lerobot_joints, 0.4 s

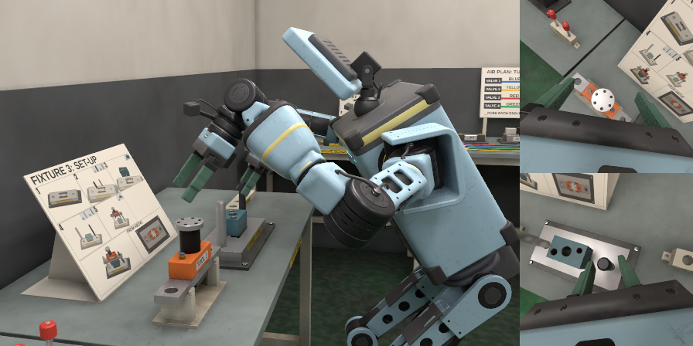R joints 133 27 -90 125 -113 83 83, 479 -30 127, 53 18 -83, 31 -95 -1, 41. L joints 110 62 -44 107 -118 103 47, 573 424 248, 59 18 -79, 30 -95 0, 110. Torso joints 331. Base. Camera 411 1386 490, 1 -98 -22, -100 -1 -1
{"right_j1.pos": 133.2, "right_j2.pos": 26.9, "right_j3.pos": -90.1, "right_j4.pos": 125.0, "right_j5.pos": -113.0, "right_j6.pos": 82.6, "right_j7.pos": 82.6, "right_grip.pos": 38, "left_j1.pos": 110.4, "left_j2.pos": 62.1, "left_j3.pos": -43.5, "left_j4.pos": 106.6, "left_j5.pos": -118.2, "left_j6.pos": 103.0, "left_j7.pos": 47.0, "left_grip.pos": 100, "t1.pos": 331.2, "forward.pos": 0.0, "left.pos": 0.0, "turn_left.pos": 0.0}

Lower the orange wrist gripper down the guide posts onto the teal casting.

{"right_j1.pos": 139.1, "right_j2.pos": 33.2, "right_j3.pos": -83.5, "right_j4.pos": 131.5, "right_j5.pos": -102.1, "right_j6.pos": 87.8, "right_j7.pos": 83.1, "right_grip.pos": 38, "left_j1.pos": 104.8, "left_j2.pos": 69.3, "left_j3.pos": -39.2, "left_j4.pos": 107.7, "left_j5.pos": -104.7, "left_j6.pos": 94.0, "left_j7.pos": 28.5, "left_grip.pos": 84, "t1.pos": 331.3, "forward.pos": -0.1, "left.pos": 0.1, "turn_left.pos": 0.0}
